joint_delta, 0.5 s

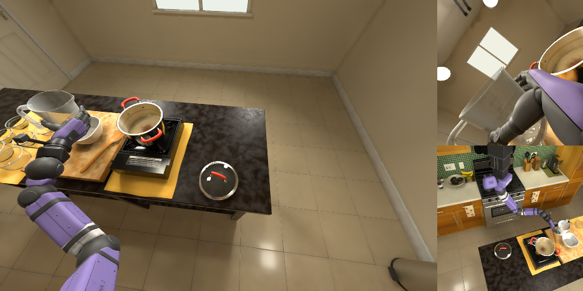R joints -107 32 85 47 -23 76, -23 730 1261, -19 98 0, 97 19 -11, 93, tips 15 -11 122, 21 112 113, 4 110 120, -13 107 118, -28 104 96. Torso joints 409. Base. Head 55 58. Camera 240 56 1678, 30 43 -85, 82 -57 0

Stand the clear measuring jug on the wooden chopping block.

R507483502446504512499t498542498i500482505m501477503r501485504 B500500500 E500500
